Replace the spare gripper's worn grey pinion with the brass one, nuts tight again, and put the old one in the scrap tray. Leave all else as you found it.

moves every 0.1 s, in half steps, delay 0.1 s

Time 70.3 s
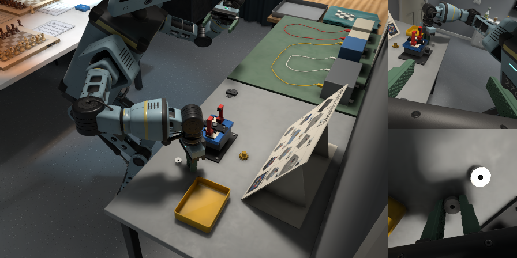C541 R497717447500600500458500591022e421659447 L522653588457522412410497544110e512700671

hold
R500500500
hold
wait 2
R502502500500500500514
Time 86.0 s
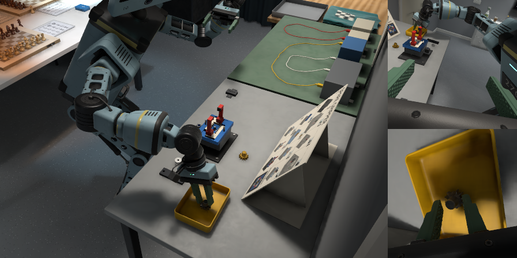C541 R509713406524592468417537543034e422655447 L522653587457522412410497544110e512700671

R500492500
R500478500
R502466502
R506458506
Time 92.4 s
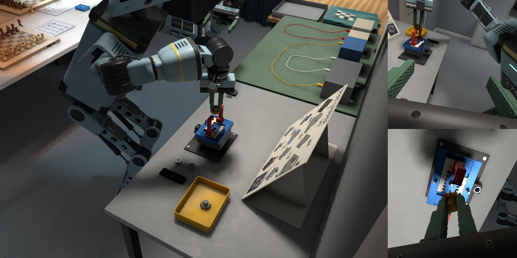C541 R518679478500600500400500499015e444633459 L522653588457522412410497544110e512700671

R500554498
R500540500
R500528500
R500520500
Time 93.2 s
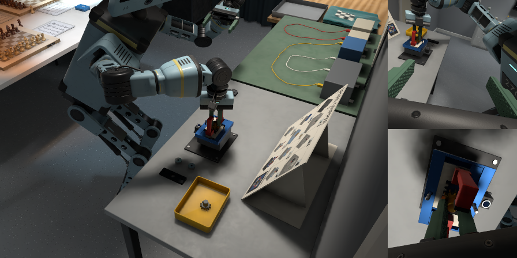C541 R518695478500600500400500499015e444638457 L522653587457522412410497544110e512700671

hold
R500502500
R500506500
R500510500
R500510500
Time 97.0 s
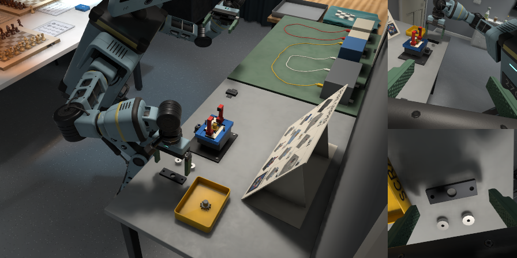C541 R482707437500600500413500549106e407665447 L522653587457522412410497544110e512700671

hold
hold
R502518500
R502534498
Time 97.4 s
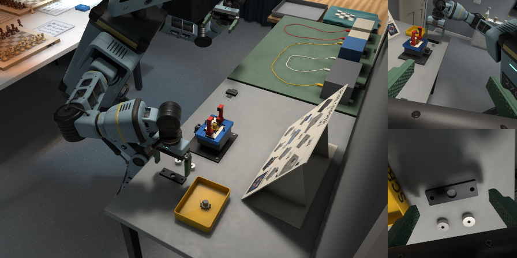C541 R482707437500600500413500549106e407665447 L522653587457522412410497544110e512700671

R500538498
R500534500
R500528500
R500522500
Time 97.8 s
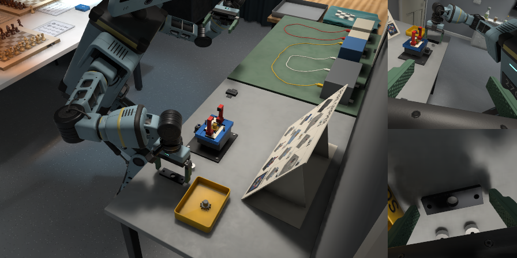C541 R482715437500600500413500549106e406666447 L522653587457522412410497544110e512700671

R500512500
hold
hold
R500500500500500500474
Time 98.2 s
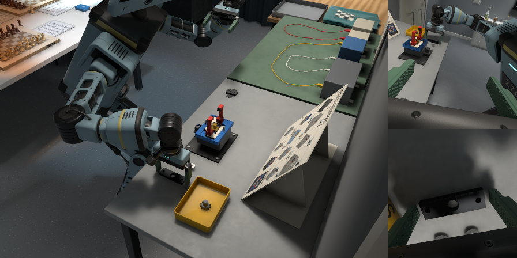C541 R482717437500600500413500549106e406667447 L522653587457522412410497544110e512700671

hold
hold
hold
R500498500
R502484502
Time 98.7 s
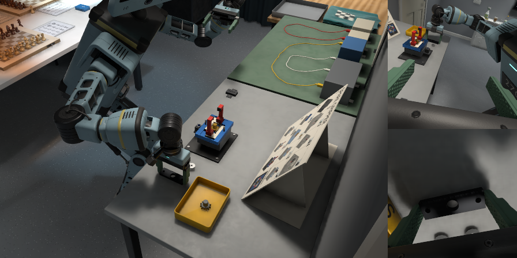C541 R482717437500600500413500549092e406667447 L522653587457522412410497544110e512700671

R504464506498500498500
R509444517494500494500
R516428527489500487500
R526422534483500481500
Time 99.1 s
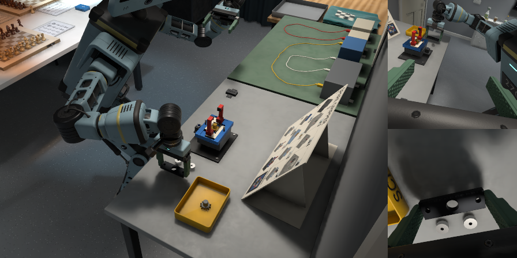C541 R483708439504600497413504549092e406666447 L522653587457522412410497544110e512700671

R533422538478500476500
R541420545478500474500
R548418553481500479500
R554420560489500487500e544432501
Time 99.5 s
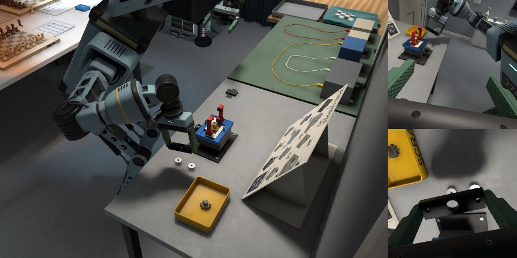C541 R491691448521596482416527547092e407664447 L522653587457522412410497544110e512700671

R556426564498500498500e560416508
R557436570509498509500e575408517
R559442572519498517500
R561458570522500524500
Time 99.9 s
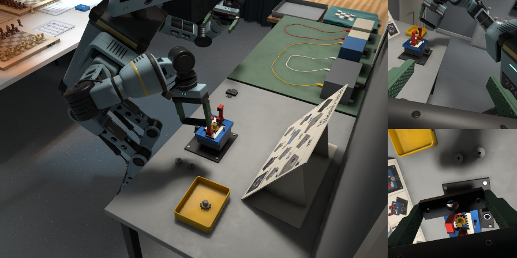C541 R503676463519597484415525547092e419646449 L522653587457522412410497544110e512700671

R560472564522500526500
R554492558519500521500
R549512547513500513500
R530532528508500507500
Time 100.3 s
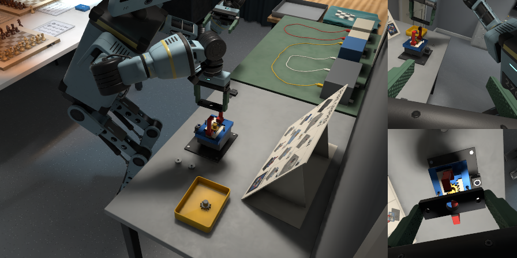C541 R515672476502600498413502549092e439631458 L522653588457522412410497544110e512700671

R513540511
R502528500
hold
hold
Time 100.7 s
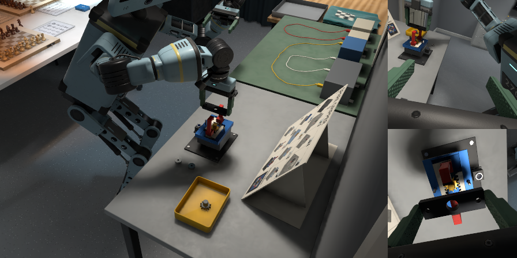C541 R518678478500600500413500549092e444631459 L522653587457522412410497544110e512700671

hold
R500528498e499518492
R502554498
R502560498500502500500
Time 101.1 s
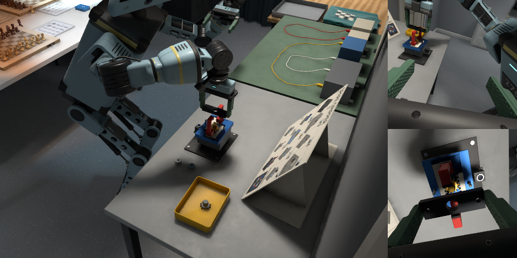C541 R518682478500600500413500549092e444632459 L522653588457522412410497544110e512700671

R500548498
R498536500
R500526500
R502520500
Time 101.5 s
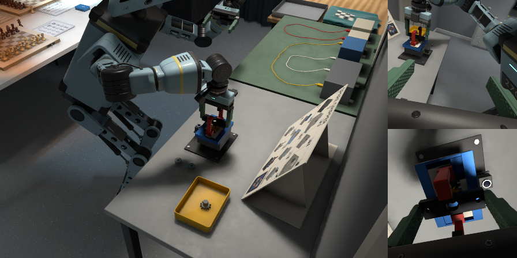C541 R518692478500600500413500550092e444636457 L522653587457522412410497544110e512700671

R500514500
R500506500
hold
hold
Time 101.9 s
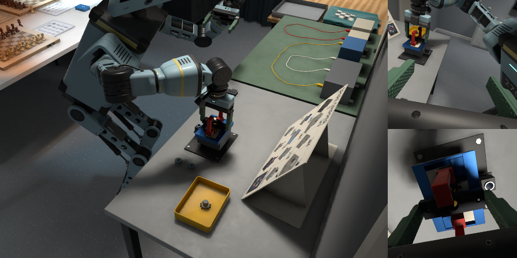C541 R518694478500600500413500550092e444637457 L522653587457522412410497544110e512700671

R500508500
R500516500
R500518500
R500514500
R500508500
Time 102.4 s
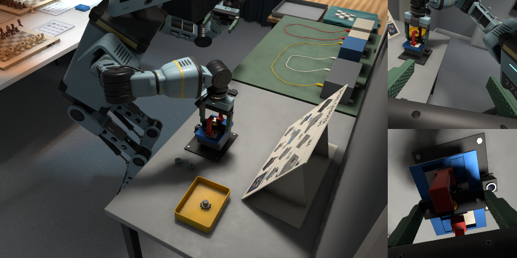C541 R518697478500600500413500550092e444638457 L522653587457522412410497544110e512700671

hold
hold
R500502500500500500514
hold
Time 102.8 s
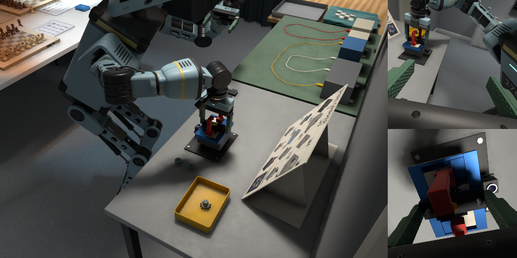C541 R518697478500600500413500550092e445638457 L522653587457522412410497544110e512700671

hold
hold
R500492500
R500478500
R500458500
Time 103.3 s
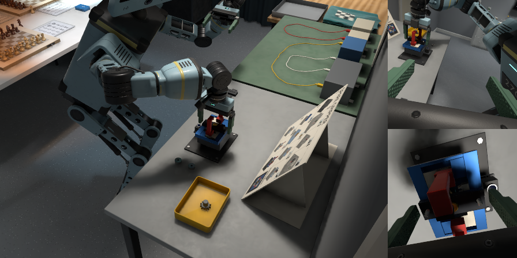C541 R518697478500600500413500550106e444638457 L522653587457522412410497544110e512700671

R500436500e498484506
R500416500e499476510
R498400500e501464516
R492404497498496498460e495468512
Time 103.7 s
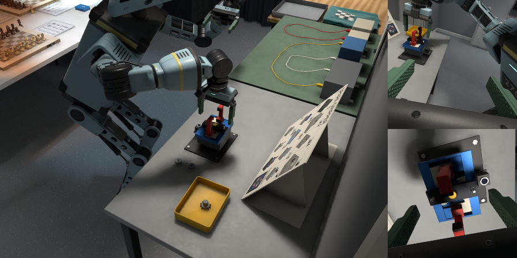C541 R518684478500600500413500550106e444634458 L522653587457522412410497544110e512700671

R483430489496490496460
R470466468493480491460
R458500445487464487460
R451530426485450487473
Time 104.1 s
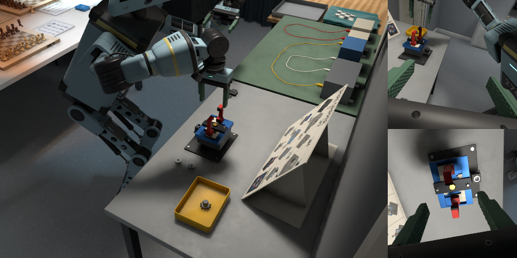C541 R515669475504600497410505543067e440630458 L522653588457522412410497544110e512700671

R450554418484440493500
R454572419488434501500
R459584425497432510500
R462594437505436518500
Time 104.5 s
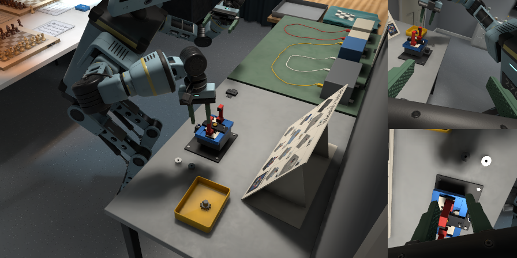C541 R505677461513599491401513507040e424643450 L522653587457522412410497544110e512700671

R469602452508444523500
R480594469509460519500
R491578483505480508500e502524496
R498550496e496518498
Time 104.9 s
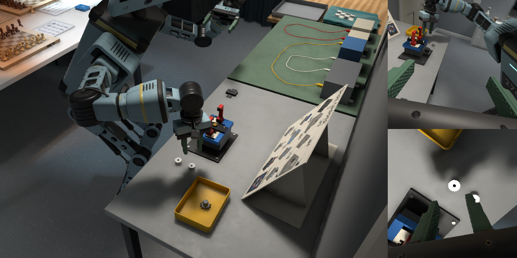C541 R498700448501600499408500461040e421651448 L522653587457522412410497544110e512700671

R498522500500500500500e500512498
Re500500500
hold
hold
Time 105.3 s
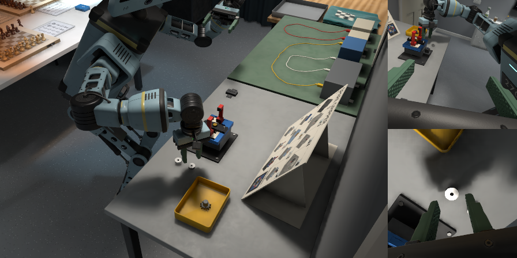C541 R497707447500600500409500459040e421654447 L522653587457522412410497544110e512700671

hold
R502516500
R502534500
R500540500
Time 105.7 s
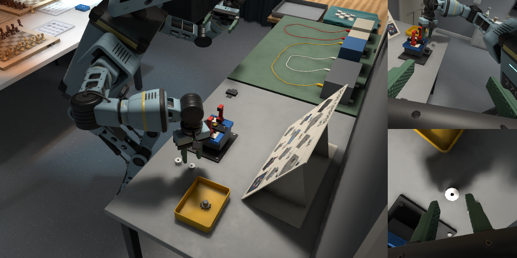C541 R497708447500600500409500459040e421654447 L522653587457522412410497544110e512700671

R500536500
R500528500
R500522500
R500514500
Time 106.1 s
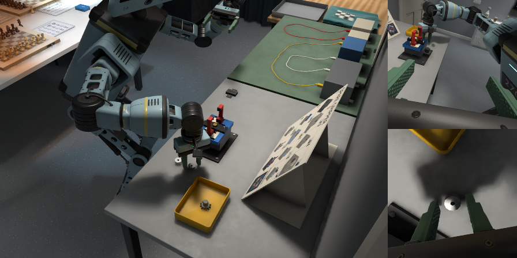C541 R497715447500600500409500459040e421655447 L522653587457522412410497544110e512700671

hold
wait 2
R500498500500500500477
hold
hold
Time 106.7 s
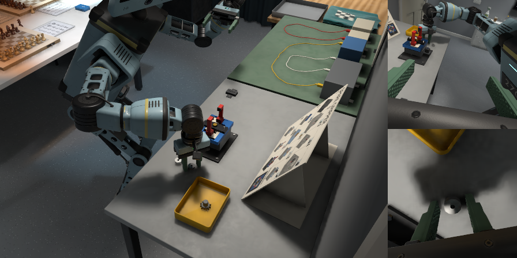C541 R497717447500600500409500459040e421655447 L522653587457522412410497544110e512700671

hold
hold
hold
hold
hold
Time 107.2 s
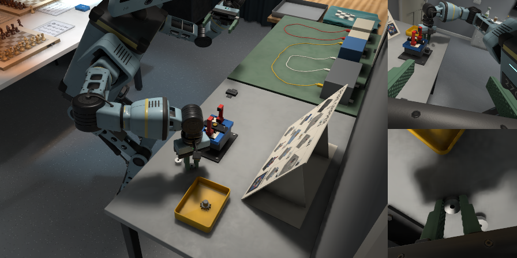C541 R497717447500600500409500459023e421655447 L522653587457522412410497544110e512700671

R500494500
R500480500500500500492
R502462500
R502444500498498500500
